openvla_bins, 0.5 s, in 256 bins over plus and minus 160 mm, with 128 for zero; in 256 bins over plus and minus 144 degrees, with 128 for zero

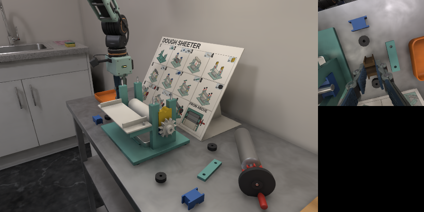R -139 -8 835, 2 92 40, -55 -33 77, 22. Base. Camera 1171, -2 -92 -40

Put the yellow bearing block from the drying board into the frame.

128 128 128 128 128 128 112 128 128 128
